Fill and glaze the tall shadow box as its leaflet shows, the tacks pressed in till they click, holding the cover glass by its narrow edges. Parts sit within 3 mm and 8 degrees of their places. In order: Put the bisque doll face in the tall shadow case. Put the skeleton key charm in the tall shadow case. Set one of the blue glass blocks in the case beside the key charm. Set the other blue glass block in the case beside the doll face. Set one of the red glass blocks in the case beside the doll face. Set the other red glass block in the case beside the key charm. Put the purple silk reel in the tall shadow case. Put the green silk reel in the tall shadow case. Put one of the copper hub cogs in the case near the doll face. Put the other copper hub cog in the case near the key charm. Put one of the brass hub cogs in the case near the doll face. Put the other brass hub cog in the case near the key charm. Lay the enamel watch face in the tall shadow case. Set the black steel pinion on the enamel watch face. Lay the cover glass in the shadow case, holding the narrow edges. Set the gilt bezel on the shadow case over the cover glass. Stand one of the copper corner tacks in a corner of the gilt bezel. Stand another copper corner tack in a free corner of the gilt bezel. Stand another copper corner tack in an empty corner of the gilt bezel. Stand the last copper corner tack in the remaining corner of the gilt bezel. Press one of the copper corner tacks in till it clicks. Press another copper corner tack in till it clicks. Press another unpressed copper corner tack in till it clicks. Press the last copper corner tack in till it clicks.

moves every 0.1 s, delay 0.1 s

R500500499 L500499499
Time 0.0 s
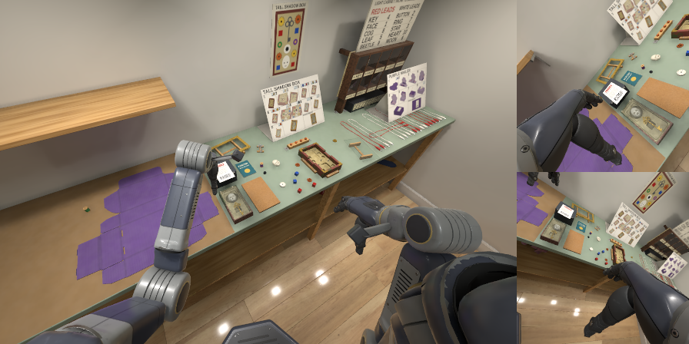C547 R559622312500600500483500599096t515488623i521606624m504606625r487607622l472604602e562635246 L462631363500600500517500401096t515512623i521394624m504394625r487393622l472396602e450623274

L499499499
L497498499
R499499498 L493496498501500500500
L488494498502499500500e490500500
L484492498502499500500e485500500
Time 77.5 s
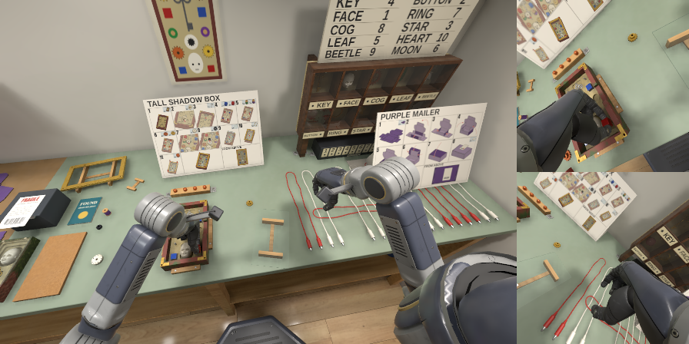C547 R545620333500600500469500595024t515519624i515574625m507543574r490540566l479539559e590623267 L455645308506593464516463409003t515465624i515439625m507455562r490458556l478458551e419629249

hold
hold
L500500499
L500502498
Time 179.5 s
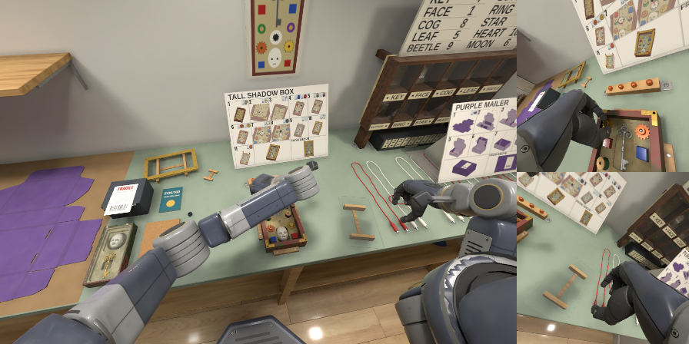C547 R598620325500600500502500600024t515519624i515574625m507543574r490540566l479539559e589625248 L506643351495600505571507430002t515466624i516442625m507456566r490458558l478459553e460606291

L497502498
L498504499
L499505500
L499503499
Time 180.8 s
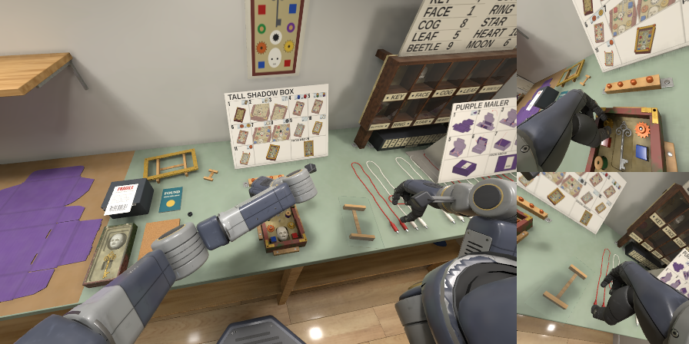C547 R598620325500600500502500600024t515519624i515574625m507543574r490540566l479539559e589625248 L505645351495600505571507430005t515468624i516440625m507456566r490458558l478459553e459607291

Li500498500m500501503r500500502
L500494499t501501500i500497500m500502504l501503503
L499489499m500502504r500500502l501502504
L499483499t500501501m500501503r500500502
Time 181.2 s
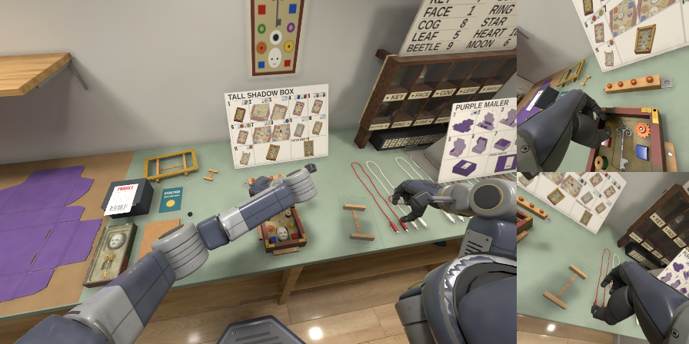C547 R598620325500600500502500600024t515519624i515574625m507543574r490540566l479539559e589625248 L505643351495600505571507430006t515469624i516438625m507458569r490459560l478461556e459606291

L499479499r500500502
L499481499m499500502r500500502l500500502
L499487499i499500501r500500502
L499493499m500499502r500500502
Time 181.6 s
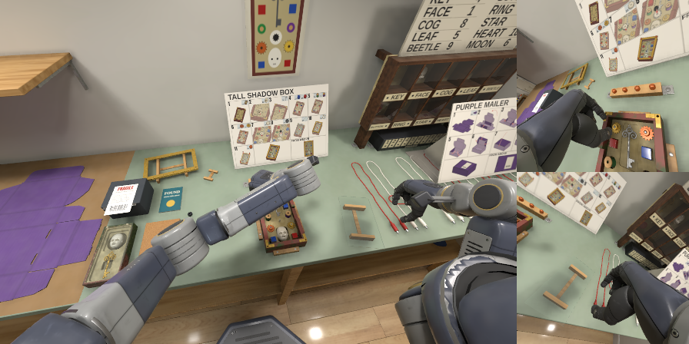C547 R598620325500600500502500600024t515519624i515574625m507543574r490540566l479539559e589625248 L505635351496600505571507430007t515469625i516437625m506458572r490459563l478461559e459604293

Lr500500502
Lm500499501
Lm500499501r500501501
Lr500501501
Lt500505501i499494501m500499501
Lt500517502i499480502
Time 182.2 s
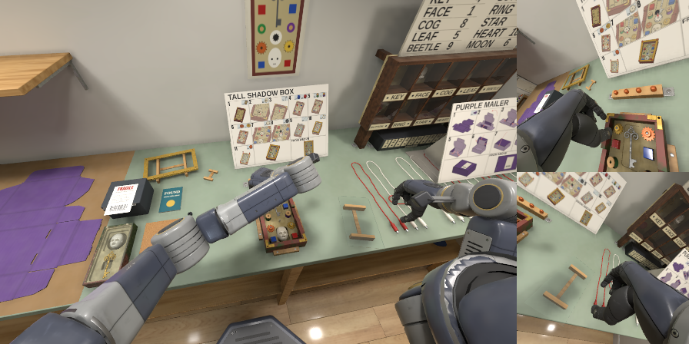C547 R598620325500600500502500600024t515519624i515574625m507543574r490540566l479539559e589625248 L505635351496600505571507430008t515469625i515437626m507457574r490460565l478461559e459604293

Lt500532501i500466500
Lt500537498i500465497
Lt500528496i501476496
hold
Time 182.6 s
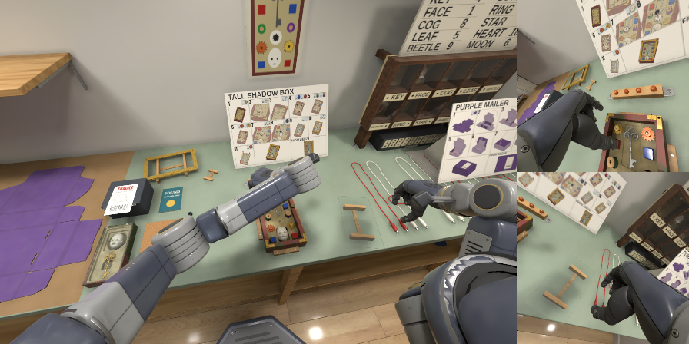C547 R598620325500600500502500600024t515519624i515574625m507543574r490540566l479539559e589625248 L505635351495600505571507430059t515503626i514401626m507456574r490460566l478461559e459604293

hold
hold
L494499495500503500500t500497501i500504501
L488499491500507500500t500489501i500512501
